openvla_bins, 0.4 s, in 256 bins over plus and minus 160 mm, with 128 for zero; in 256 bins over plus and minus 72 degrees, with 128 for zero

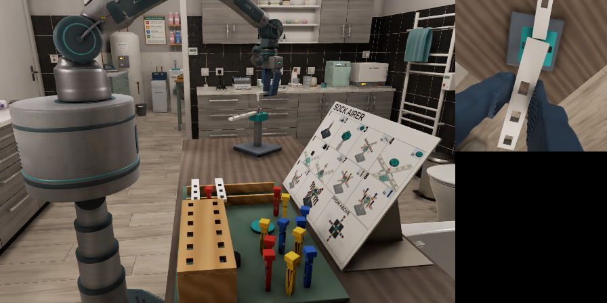R 165 -241 1300, -1 95 31, -57 -26 78, 21. Base. Camera 413, -1 -95 -31

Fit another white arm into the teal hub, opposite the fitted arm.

133 151 155 128 118 124 0 128 128 128
